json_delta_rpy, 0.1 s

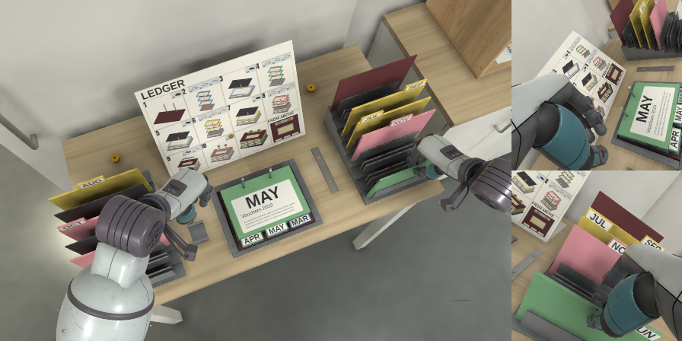R 767 -396 151, 12 0 -99, 99 0 12, 0, tips 21 48 154, 28 67 154, 5 68 154. L 833 160 257, 0 0 -100, -73 68 0, 13, tips 21 -41 153, 33 -75 154, 9 -75 155. Base. Camera 539 124 1114, 35 -13 -93, -36 -93 -1

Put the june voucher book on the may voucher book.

{"right": {"position": {"x": -0.2, "y": 0.2, "z": 5.4}}}
